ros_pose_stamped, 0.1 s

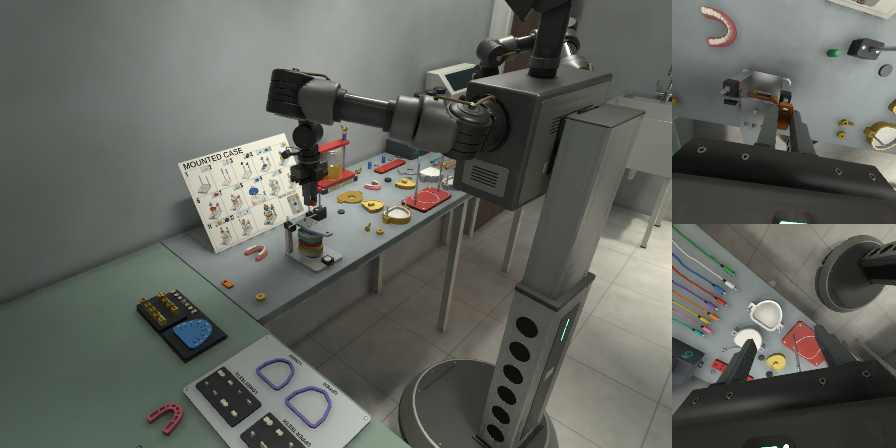R 435 -368 251, 0 0 -100, -85 53 0, 81. L 504 358 165, 0 0 -100, 10 -99 0, 17. Base. Camera -458 1040 755, 67 -55 -50, -63 -78 0
right_pose: {position: {x: 0.4349, y: -0.3680, z: 0.2509}, orientation: {x: -0.483, y: 0.876, z: 0.000, w: 0.001}}
right_gripper: {position: 0.0809}
left_pose: {position: {x: 0.5043, y: 0.3584, z: 0.1651}, orientation: {x: 0.999, y: 0.050, z: -0.001, w: 0.000}}
left_gripper: {position: 0.0172}
base: {forward: 0.0000, left: 0.0000, turn_left: 0.000}

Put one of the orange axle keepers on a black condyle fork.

right_pose: {position: {x: 0.4348, y: -0.3677, z: 0.2510}, orientation: {x: -0.483, y: 0.876, z: 0.000, w: 0.001}}
left_pose: {position: {x: 0.5039, y: 0.3576, z: 0.1619}, orientation: {x: 0.999, y: 0.050, z: 0.000, w: 0.001}}
left_gripper: {position: 0.0000}
